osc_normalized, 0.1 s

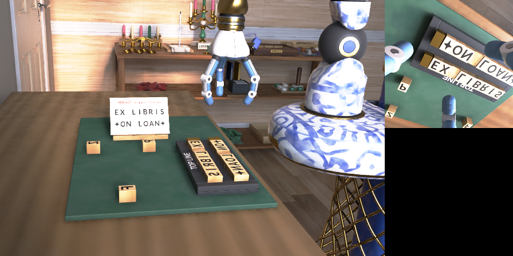R 358 39 151, 0 0 -100, -1 100 0, 84, tips 0 -50 147, 43 25 147, -43 25 147. Base. Camera 624 927 377, -20 -93 -32, -98 20 5

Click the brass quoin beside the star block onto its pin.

[-0.020, 0.008, 0.014, 0.000, 0.000, 0.000, -0.19, 0.000, 0.000, 0.000, 0.000, 0.000, 0.000, 0.000, 0.000, 0.000, 0.000, 0.000, 0.000]
